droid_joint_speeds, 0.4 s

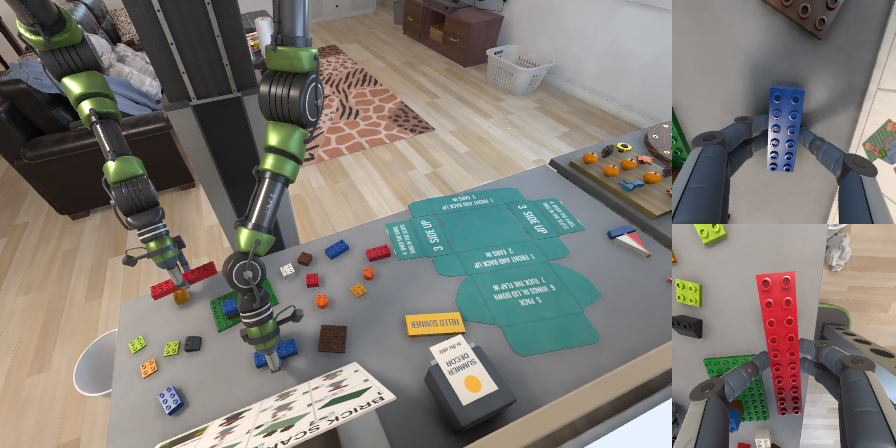R joints -13 -42 99 -5 -18 -174, 195 -199 76, 0 0 -100, -98 -19 0, 26, tips 0 -21 144, 12 22 146, -12 22 146. L joints -40 9 49 -48 -36 -104, 432 -14 19, 0 0 -100, 100 3 0, 26, tips 0 21 145, 12 -22 146, -12 -22 146. Torso joints 838. Base. Camera 757 78 735, -67 16 -73, 29 95 -6

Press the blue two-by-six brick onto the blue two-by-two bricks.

[0.00, 0.00, 0.00, -0.01, 0.00, 0.00, 0.92, 0.000, 0.000, 0.000, 0.000, 0.000, 0.000, 0.000, 0.000, 0.000, -0.02, -0.08, 0.21, 0.12, -0.10, -0.13, 0.91, 0.000, 0.003, 0.004, 0.000, 0.000, 0.000, 0.000, 0.000, 0.000, 0.000, 0.000, 0.000, 0.000]
